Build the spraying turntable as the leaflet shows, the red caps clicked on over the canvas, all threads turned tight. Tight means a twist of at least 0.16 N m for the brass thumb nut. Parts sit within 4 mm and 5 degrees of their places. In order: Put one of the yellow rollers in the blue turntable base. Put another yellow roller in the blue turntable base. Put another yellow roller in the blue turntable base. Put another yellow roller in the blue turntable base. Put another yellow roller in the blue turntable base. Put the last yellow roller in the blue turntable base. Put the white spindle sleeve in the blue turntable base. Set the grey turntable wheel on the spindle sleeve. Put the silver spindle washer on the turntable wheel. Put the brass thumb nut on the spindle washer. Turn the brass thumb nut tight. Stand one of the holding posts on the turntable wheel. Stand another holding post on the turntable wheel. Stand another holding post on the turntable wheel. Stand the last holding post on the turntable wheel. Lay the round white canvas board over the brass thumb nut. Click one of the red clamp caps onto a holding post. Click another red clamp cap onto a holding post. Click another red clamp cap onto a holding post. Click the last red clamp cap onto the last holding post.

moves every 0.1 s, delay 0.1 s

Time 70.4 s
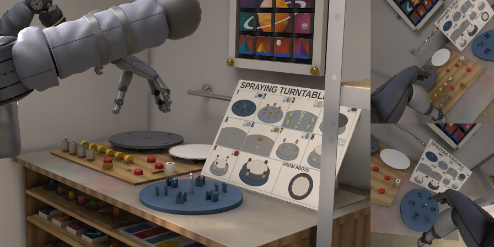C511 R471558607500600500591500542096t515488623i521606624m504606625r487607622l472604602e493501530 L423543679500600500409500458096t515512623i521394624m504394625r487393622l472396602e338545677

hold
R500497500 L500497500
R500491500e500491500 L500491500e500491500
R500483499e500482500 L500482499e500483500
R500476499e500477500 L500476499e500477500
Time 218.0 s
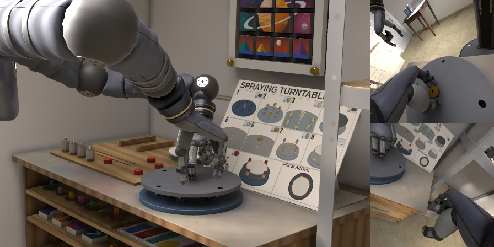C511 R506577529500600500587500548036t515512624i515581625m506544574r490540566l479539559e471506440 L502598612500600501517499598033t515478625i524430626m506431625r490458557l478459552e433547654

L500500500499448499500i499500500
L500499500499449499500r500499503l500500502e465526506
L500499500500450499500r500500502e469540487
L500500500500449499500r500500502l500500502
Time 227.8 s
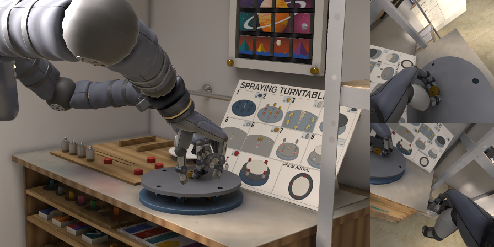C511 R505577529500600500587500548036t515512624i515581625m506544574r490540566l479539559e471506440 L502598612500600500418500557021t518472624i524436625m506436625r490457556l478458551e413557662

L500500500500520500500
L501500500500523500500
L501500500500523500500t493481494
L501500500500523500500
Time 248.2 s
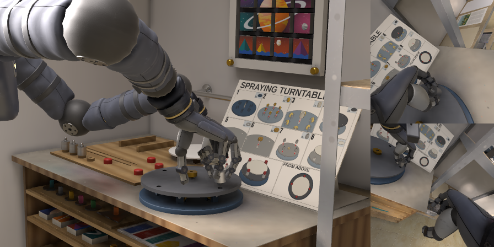C511 R506577529500600500587500548036t515512624i515581625m506544574r490540566l479539559e471505440 L519593592500600500402500483021t515472624i524436626m506436625r490458556l478458551e429568629

L502501501
L501504501
L500507501
L500509500
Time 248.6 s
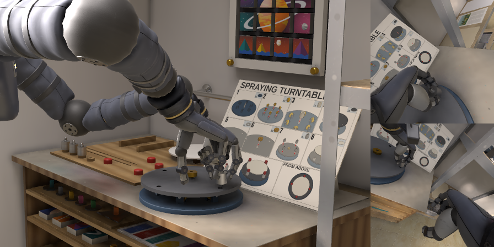C511 R506577529500600500587500548036t515512624i515581625m506544574r490540566l479539559e471505440 L519594592500600500402500483021t515472624i524436626m506436625r490458556l478458551e429568629

L500508500
hold
L499501500
hold
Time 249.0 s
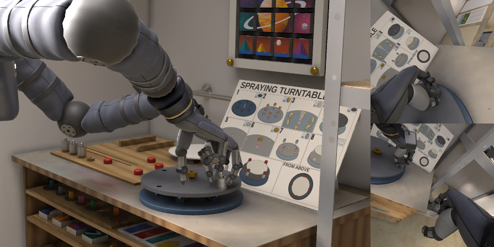C511 R506577529500600500587500548036t515512624i515581625m506544574r490540566l479539559e471505440 L519597592500600500402500483021t515472624i524436626m506436625r490458556l478458551e428569629

hold
L499500500
L499500499t501491498i499506498m500503499r500499500
L499500499t500497500i500502500m500501500
Lt500501500i500499500m500499500r500501500
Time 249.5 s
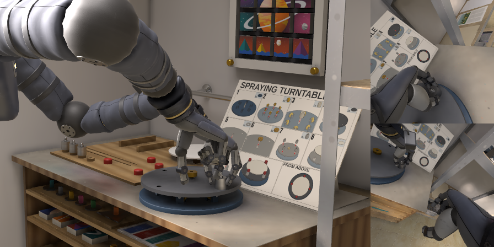C511 R506577529500600500587500548036t515512624i515581625m506544574r490540566l479539559e471505440 L519597592500600500402500483021t515472624i524436626m506436625r490458556l478458551e428569629

Lt500502500i500498500m500498500r500501500
Lt500503500i500497500m500497500
Lt500504500i500496500m500496500
Lt500507500i499490499m500492500r500500503l500502504
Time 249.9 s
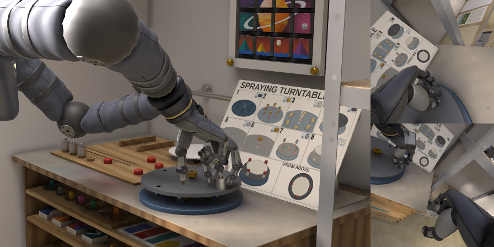C511 R506577529500600500587500548036t515512624i515581625m506544574r490540566l479539559e471505440 L519597592500600500402500483027t515475625i524433626m506433625r490458556l478458551e428569629

Lt500505500i499492499m500494500r500501503l500501503
Li500495499r500501507l501502506
Li500499500l501500503
L500498500t500502500i500498500m500497500l500500503
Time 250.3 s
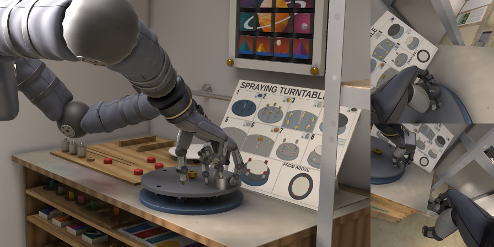C511 R506577529500600500587500548036t515512624i515581625m506544574r490540566l479539559e471505440 L519597592500600500402500483040t515480625i524425625m506426625r490460562l478460556e428569629

L500492500r500500502l500500502
L498484502i500499500m500498500r500500502
L491477512500498500500r500500502
L483476524500496500500l501500501
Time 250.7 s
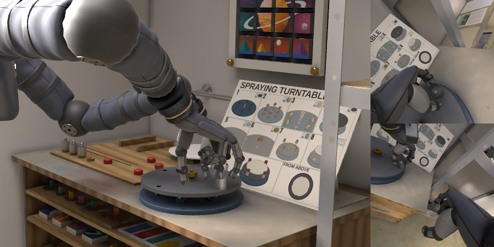C511 R506577529500600500587500548036t515512624i515581625m506544574r490540566l479539559e471505440 L518592593500600500402500482044t515482625i524423625m506424625r490460565l478460558e429568629

L476483534499494500500e485500529
L472493540500492500500e478501534
L470498543500490500500l500501501e474500535
L470500543500489501500e472500532
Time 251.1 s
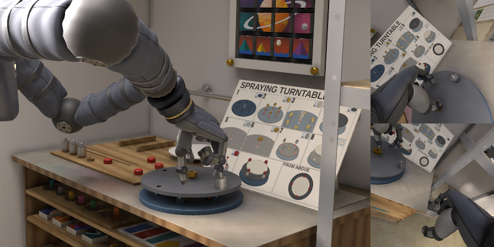C511 R506577529500600500587500548036t515512624i515581625m506544574r490540566l479539559e471506440 L509586606501600500403501474044t515482625i524424625m506424625r490460566l479460559e422569640

L470500543500489501500e470501527
L470500542500489500500e469501524
L470500542500489501500
L470500543500488501500
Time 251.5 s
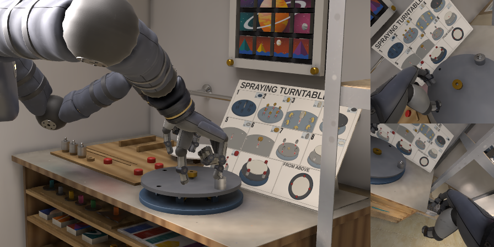C511 R506577529500600500587500548036t515512624i515581625m506544574r490540566l479539559e471506440 L494586627500600500410500456044t515482625i524424625m506424625r490460566l478461560e409569653

L470500543500487500500
L470501542500487500500
L470500542500488501500
L470500543501488501500
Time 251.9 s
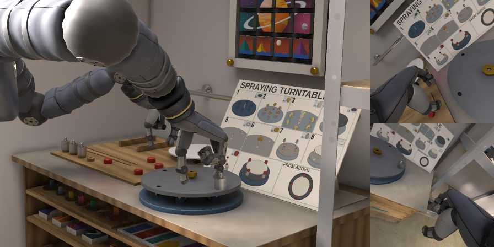C511 R506577529500600500587500548036t515512624i515581625m506544574r490540566l479539559e471506440 L481586646500600499420500440044t515482625i524424625m506424625r490460566l478461560e394568661

L471500543501487500500e466487517
L470500542500487500500
L469500542500488501500
L468500541500488501500
